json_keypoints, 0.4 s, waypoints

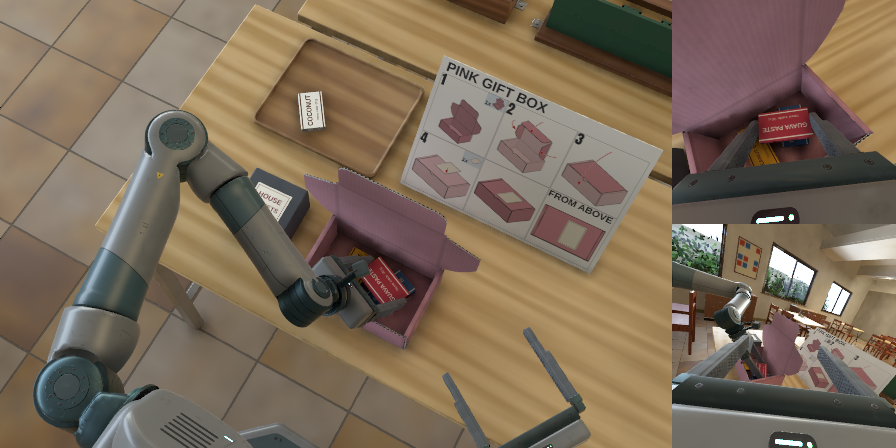R 440 -250 304, 52 85 -7, 85 -51 16, 128. L 540 -12 52, 59 -24 -77, -38 -93 -1, 94. Base. Camera 90 -230 1486, 32 23 -92, 53 -85 -3
{"right": {"points": [377.0, -352.0, 312.8, 377.3, -212.5, 292.5, 502.5, -287.8, 316.1]}, "left": {"points": [468.6, 16.7, 144.8, 518.1, -64.6, 52.1, 561.4, 41.1, 52.8]}, "base": [0.0, 0.0, 0.000]}

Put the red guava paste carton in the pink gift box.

{"right": {"points": [376.8, -351.9, 313.0, 377.1, -212.3, 292.7, 502.3, -287.6, 316.5]}, "left": {"points": [468.6, 17.1, 131.8, 519.8, -60.2, 39.1, 559.9, 37.2, 39.9]}}
